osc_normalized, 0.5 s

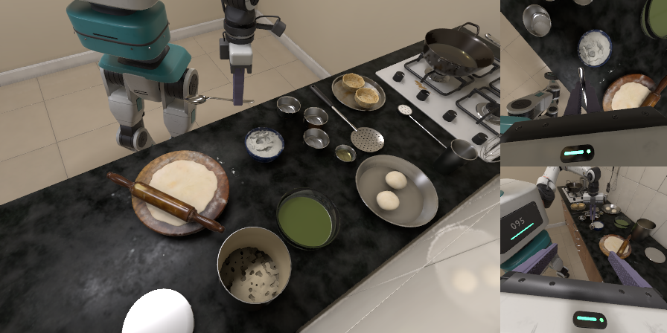R 407 -26 379, -34 77 -54, 93 34 -10, 128. L 270 453 165, 7 3 -100, 94 32 8, 10. Camera 808 576 671, -55 -7 -83, -23 97 7

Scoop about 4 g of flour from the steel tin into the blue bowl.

[0.000, 0.000, 0.000, 0.000, 0.000, 0.000, -1.00, 0.428, 0.149, 0.142, 0.113, -0.113, -0.522, 1.00]
